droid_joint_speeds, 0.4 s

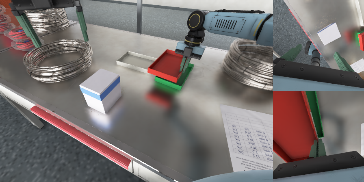R joints 99 51 -108 69 109 -86 65, 510 -391 102, -12 14 -98, -77 -64 0, 3. L joints 119 15 -99 72 -63 98 -123, 483 62 318, 0 0 -100, 0 -100 0, 110. Torso joints 240. Camera 99 -25 455, 68 -22 -70, -31 -95 0

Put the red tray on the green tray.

[-0.16, -0.19, 0.03, -0.64, 0.04, -0.03, -0.42, 1.00, 0.00, 0.00, 0.00, 0.01, 0.00, 0.00, 0.00, 0.00, 0.002]
